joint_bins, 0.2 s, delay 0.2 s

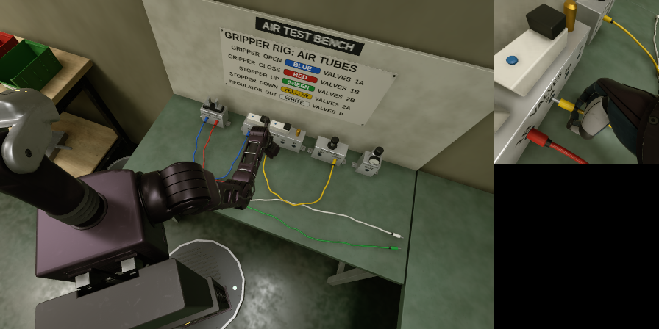R joints 7 21 33 72 -3 -76 106, 374 -509 28, 49 8 -87, -59 -70 -40, 0, tips 15 29 90, 16 45 91, 5 37 53, -9 36 47, -18 35 43. Torso joints 865. Base. Camera -177 -215 1046, 44 -16 -89, -32 -95 1

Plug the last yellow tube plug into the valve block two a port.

130 129 127 126 127 128 128 0 128 128 128 128 128 128 128 128 128 128 128 128 128 128 128 128 128 128 128
